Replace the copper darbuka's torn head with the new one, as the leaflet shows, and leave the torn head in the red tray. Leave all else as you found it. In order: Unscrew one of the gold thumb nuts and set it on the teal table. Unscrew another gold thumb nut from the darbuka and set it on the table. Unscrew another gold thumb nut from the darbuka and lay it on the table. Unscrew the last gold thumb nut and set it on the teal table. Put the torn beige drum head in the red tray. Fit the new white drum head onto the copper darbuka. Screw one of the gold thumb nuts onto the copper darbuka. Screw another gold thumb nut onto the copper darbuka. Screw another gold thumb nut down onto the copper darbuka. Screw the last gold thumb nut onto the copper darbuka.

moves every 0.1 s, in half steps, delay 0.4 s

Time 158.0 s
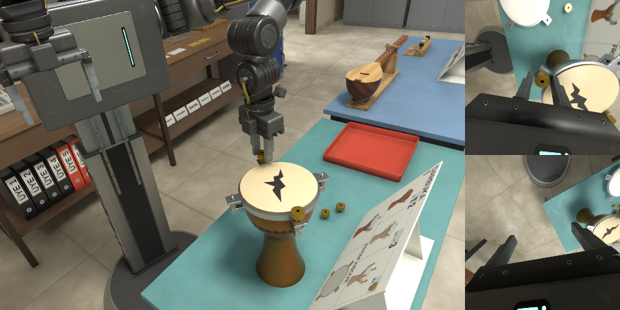C535 R418561384500600500580500561110e362483354 L507620419500600500560500420035e538524464

L500498500500626500500
L500500500500626500500e495490496
L500500500500626500500
L500500500500626500500
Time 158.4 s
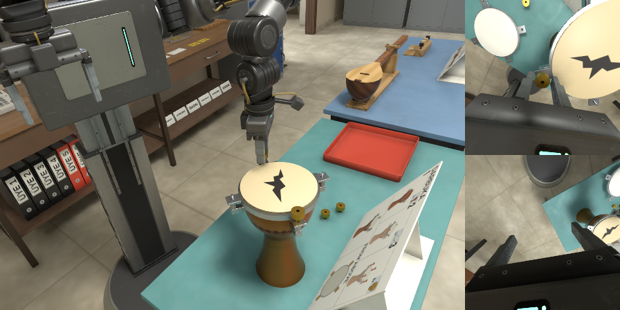C535 R418561384500600500580500561110e362483354 L507620419500600500466500406035e537522464

L500498500500626500500e493488498
L500498500500626500500
L500500500500628500500
L500500500500628500500
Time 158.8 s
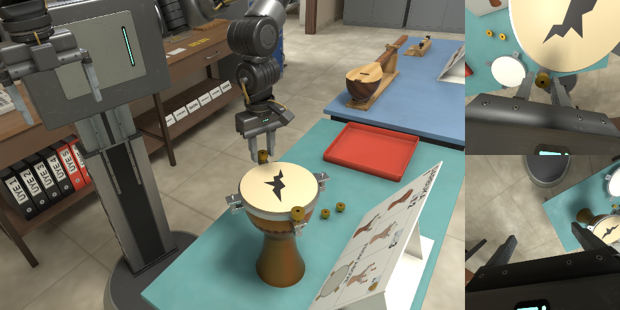C535 R418561384500600500580500561110e362483354 L507620419500600500406500467035e536520463

L500500500500626500500e504504502
L500500500500624500500
L500500500500624500500
L500500500500626500500
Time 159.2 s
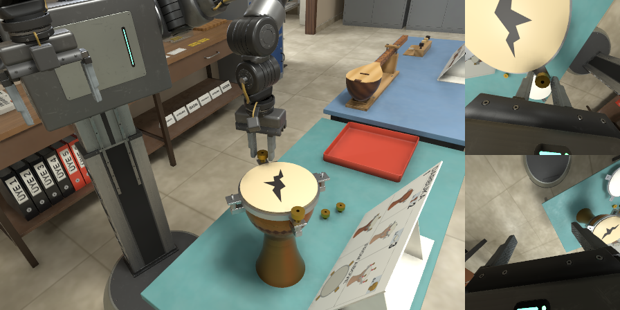C535 R418561384500600500580500561110e362483354 L507620419500600500415500553035e535518463

L498498501500620500500
L498500501500576500500
L500500500500532500500
hold
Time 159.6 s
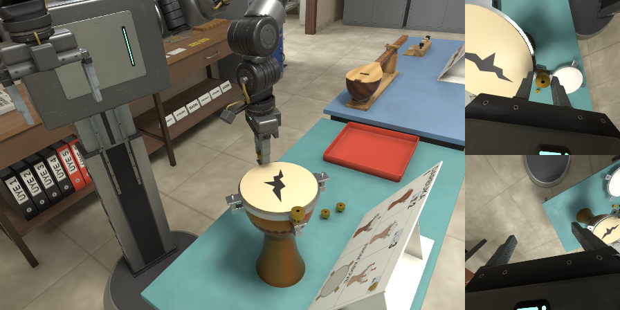C535 R418561384500600500580500561110e362483354 L507620419500600500486500599035e535518463

hold
hold
L498500501500500500485
hold
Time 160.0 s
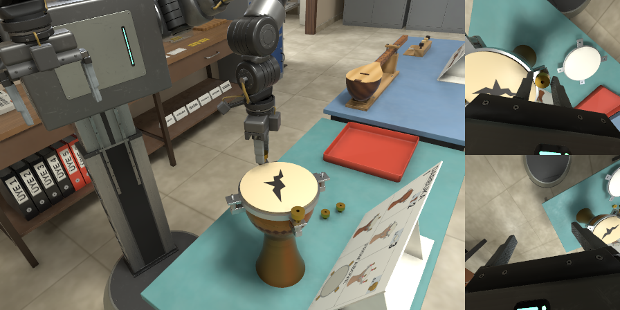C535 R418561384500600500580500561110e362483354 L507620419500600500531500595035e535517463

hold
hold
L500498500500472500500e497496500
L500498500500426500500
L500498500500390500500
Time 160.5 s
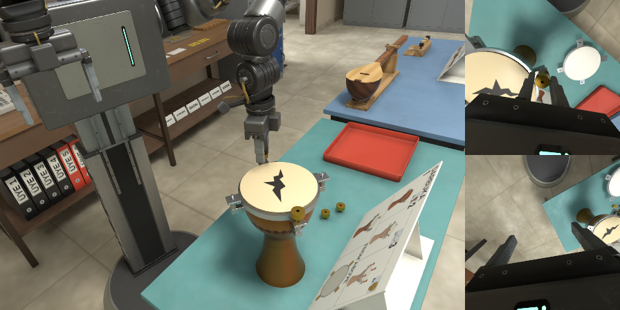C535 R418561384500600500580500561110e362483354 L507620419500600500532500595028e535517463

L500498500500376500500
L500498500500374500500e504508502
L500498500500372500500
L500498500500374500500
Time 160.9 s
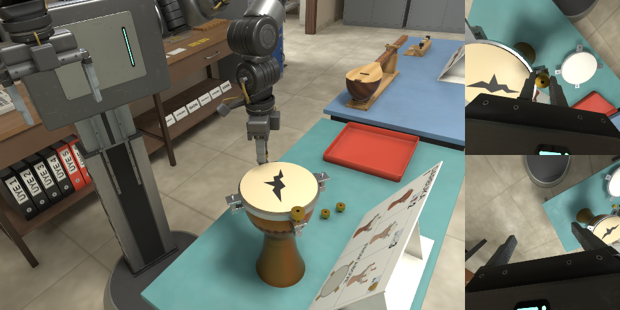C535 R418561384500600500580500561110e362483354 L507620419500600500519500598027e535517463

L500498500500374500500e505508504
L500498500500374500500
L500498500500374500500
L500498500500374500500e504510502
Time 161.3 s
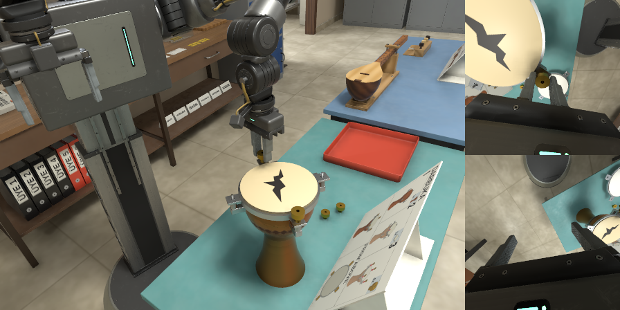C535 R418561384500600500580500561110e362483354 L507620419500600500430500572027e536520463

L500498500500374500500
L500498500500372500500e501504502
L500498500500372500500
L497498500500374500500
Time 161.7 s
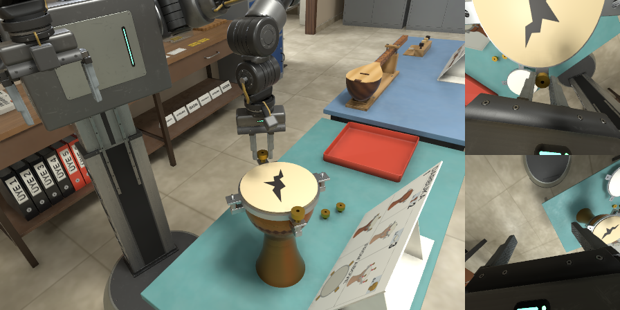C535 R418561384500600500580500561110e362483354 L507620419500600500400500491027e537522464

L497498500500374500500
L500498500500374500500e505510504
L500498500500372500500
L500498500500372500500e501504502
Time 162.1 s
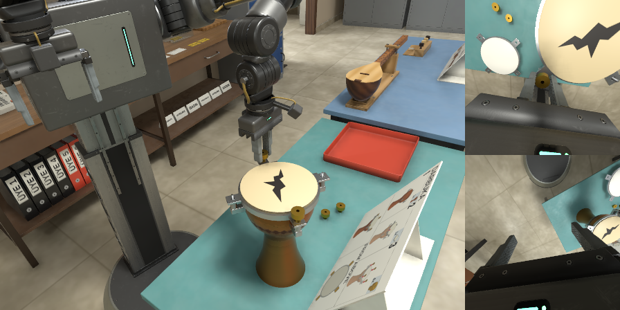C535 R418561384500600500580500561110e362483354 L507620419500600500444500417027e537524464

L500500500500374500500
L499498498500374500500
L499498498500374500500e500500500
L500498500500374500500e496486498
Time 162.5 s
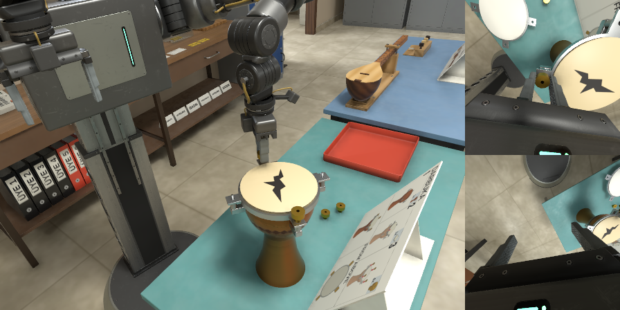C535 R418561384500600500580500561110e362483354 L507620419500600500517500401027e538526465

L500500500500374500500e496486498
L500498500500400500510
L500498500500448500508
hold
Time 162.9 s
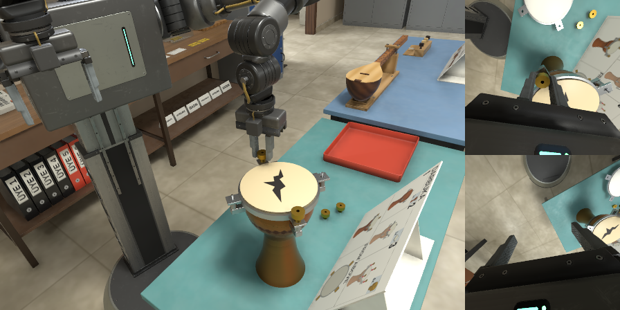C535 R418561384500600500580500561110e362483354 L507620419500600500587500451027e539528465

hold
L498500501500526500500
L498500501500574500500
L500500500500610500500e495490496
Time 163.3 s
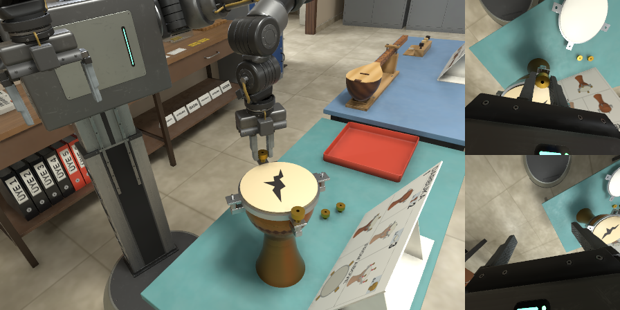C535 R418561384500600500580500561110e362483354 L507620419500600500596500527033e539526465

L500500500500624500500
L500500500500626500500
L500500500500626500500e495488496
L500500500499626498500
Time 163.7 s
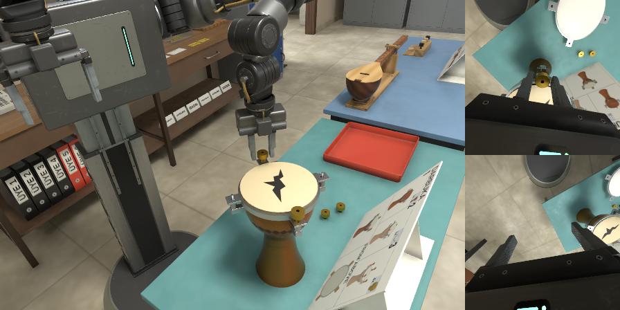C535 R418561384500600500580500561110e362483354 L507620419500600500600500506035e539526465

L500500500499626498500
L500500500500626500500e495488496
L500500500500626500500
L500498500500626500500
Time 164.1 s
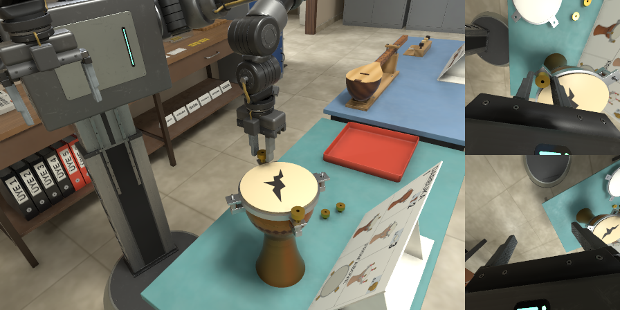C535 R418561384500600500580500561110e362483354 L507620419500600500568501427035e538524464

L500500500500626500500e495488496
L500500500500626500500
L500498500500626500500
L500498500500628500500
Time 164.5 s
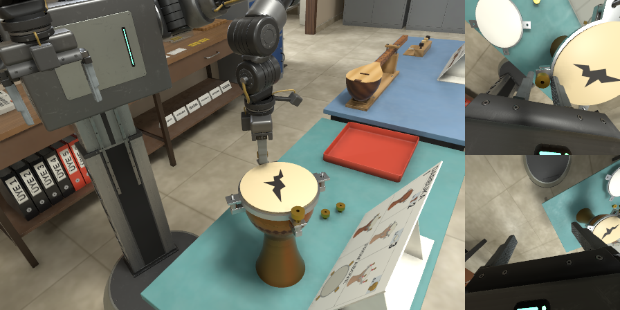C535 R418561384500600500580500561110e362483354 L507620419500600500487500401035e537521464

L500500500500626500500e493484498
L500500500500626500500
L498500501500626500500
L500498500500626500500
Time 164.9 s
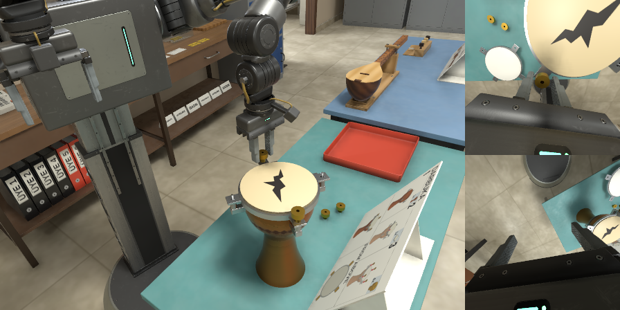C535 R418561384500600500580500561110e362483354 L507620419500600500415500447035e536520463

L500500500500626500500e506508505
L500500500500626500500
L500502500500626500500
L500500500500626500500
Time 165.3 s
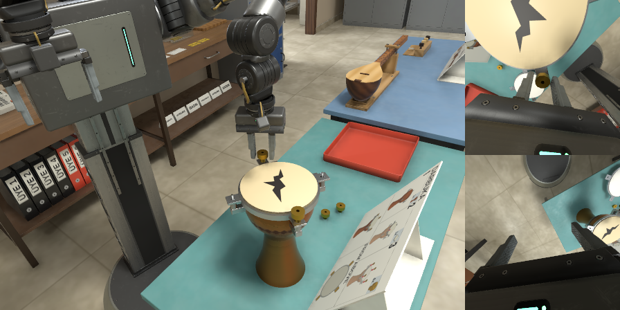C535 R418561384500600500580500561110e362483354 L507620419500600500405500533035e534517462

L500498500500626500500e493484498
L500498500500600500500
L500500500500554500500
hold
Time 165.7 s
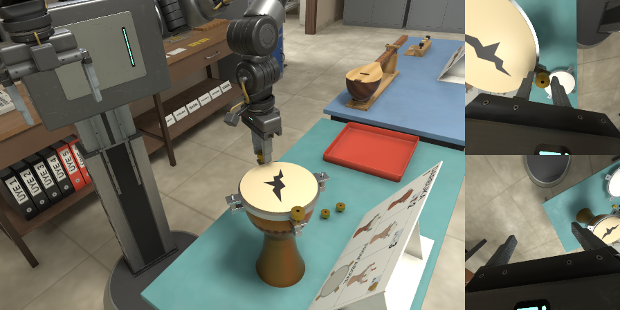C535 R418561384500600500580500561110e362483354 L507620419500600500465500594035e535518463

L500500500
hold
L498498501500498500485
hold
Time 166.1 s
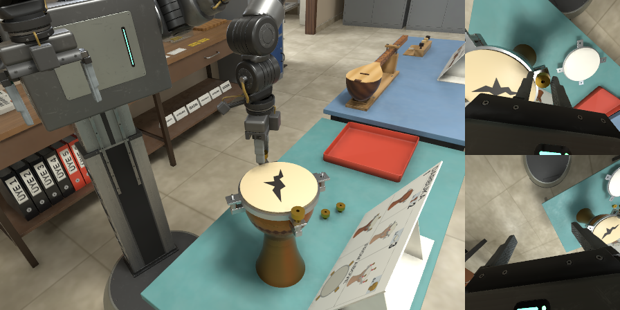C535 R417561384500600500580500561110e362483354 L507620419500600500531500595035e534516462

L500500500500500500500
hold
hold
hold
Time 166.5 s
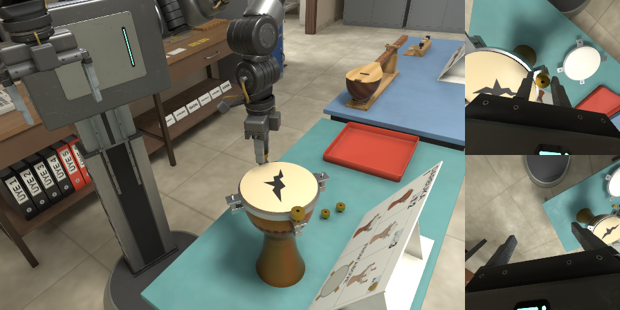C535 R418561384500600500580500561110e362483354 L507620419500600500531500595035e534516462

L502500499500492500500
L502500499500452500500
L502500499500406500500
L500500500500380500500
L500500500500372500500e504508502
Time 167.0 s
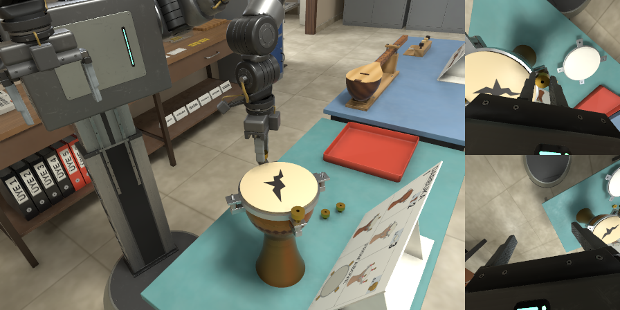C535 R418561384500600500580500561110e362483354 L507620419500600500531500595027e534516462

L500500500500372500500
L500500500500374500500
L500500500500376500500e505508504
L500500500500374500500
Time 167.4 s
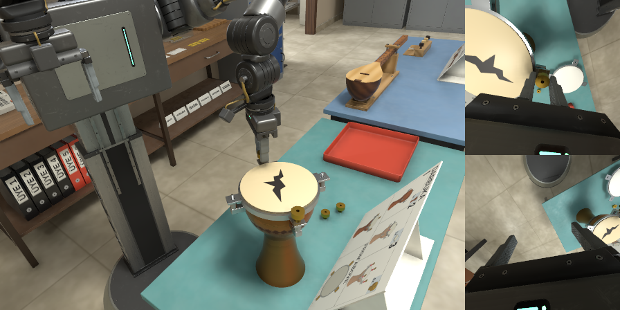C535 R418561384500600500580500561110e362483354 L507620419500600500467500595027e535518463

L500500500500374500500
L500500500500372500500
L500500500500374500500e504508502
L500500500500374500500
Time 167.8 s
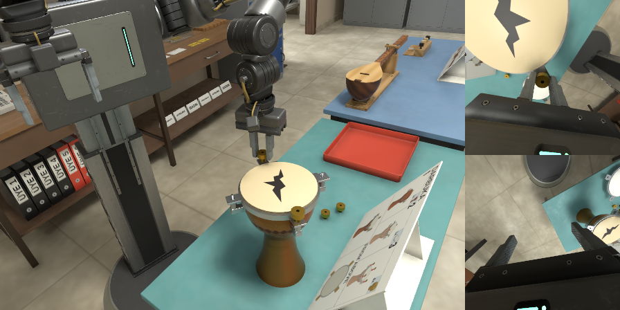C535 R418561384500600500580500561110e362483354 L507619419500600500411500545027e536520463

L498500501500376500500
L497500500500374500500e504510502
L497500500500374500500
L497500500500374500500
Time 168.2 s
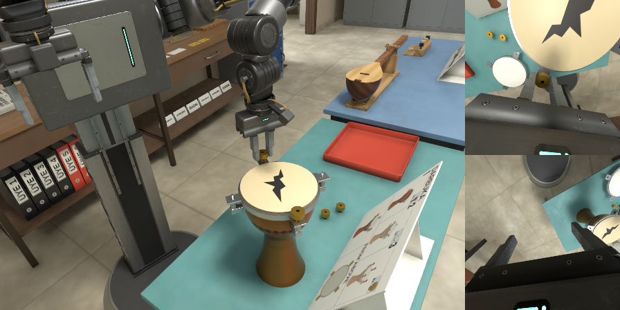C535 R418561384500600500580500561110e362483354 L507619419500600500414500449027e537522464

L499500498500374500500e504510502
L499500498500372500500
L500500500500374500500
L500500500500374500500e504510502
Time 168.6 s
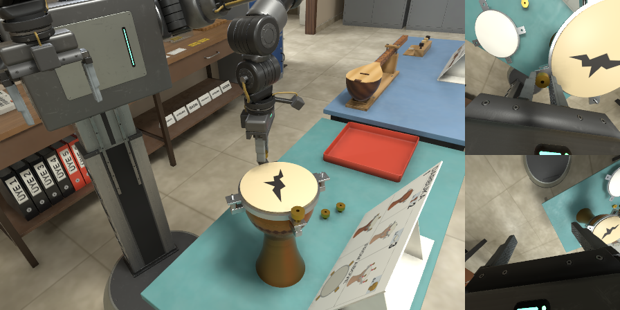C535 R418561384500600500580500561110e362483354 L507619419500600500484500401027e538524464

L500500500500374500500
L500500497500374500500e499502498
L500500497500374500500e496488498
L500500497500382500510e496486498
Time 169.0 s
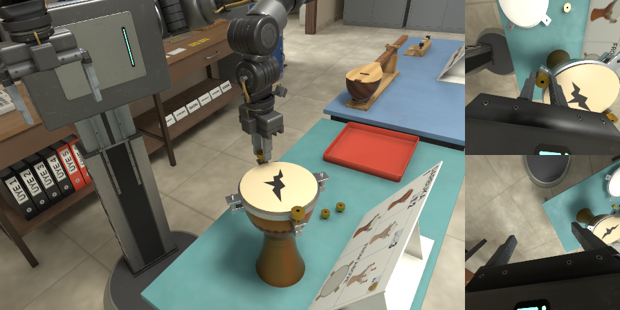C535 R418561384500600500580500561110e362483354 L507619419500600500567500425027e538526465

L502500499500424500508
L502500499500468500500
L500502500
L498500501500508500500
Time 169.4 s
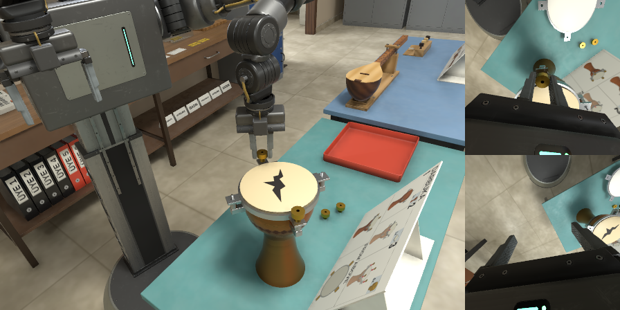C535 R418561384500600500580500561110e362483354 L507619419500600500600500504027e539527465

L498500501500550500500
L498500501500596500500e496488498
L500500500500622500500
L500498500500626500500
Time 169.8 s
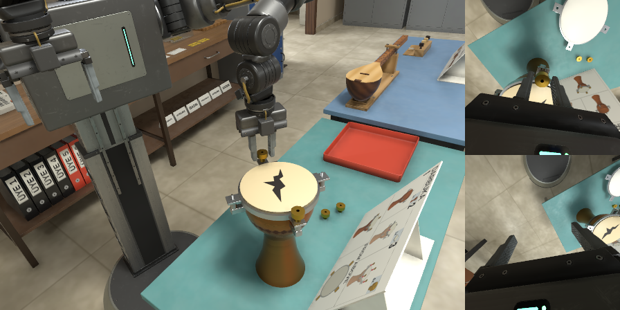C535 R418561384500600500580500561110e362483354 L507619419500600500596500528035e538526465

L500500500500626500500e496488498
L500500500500626500500
L500500500500626500500
L500498500500626500500e496488498
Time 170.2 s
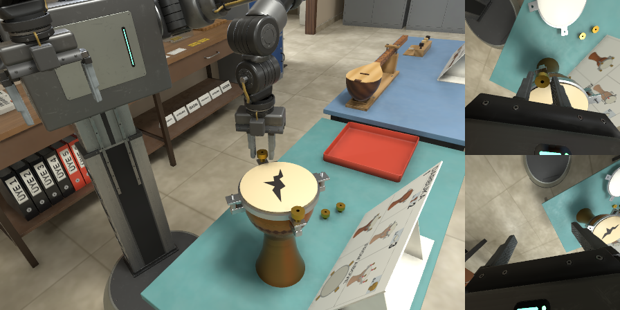C535 R418561384500600500580500561110e362483354 L507619419500600500593500463035e538524464

L500500500500626500500
L500500500500626500500
L500500500500626500500e496488498
L500498500500626500500
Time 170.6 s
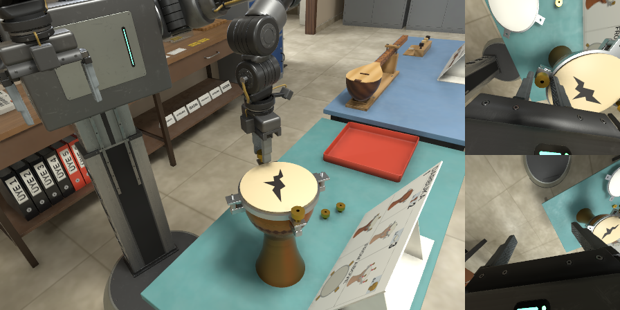C535 R418561384500600500580500561110e362483354 L507620419500600500530501405035e537523464

L500498500500626500500
L500500500498626501500e494488499
L500500500498626501500
L500500500500626500500
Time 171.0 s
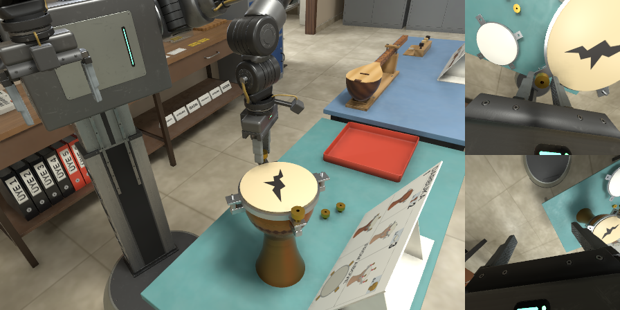C535 R418561384500600500580500561110e362483354 L507619419500600501446501416035e536520463

L498500501500626500500
L500500500500626500500e501502502
L500500500500626500500
L500500500500624500500
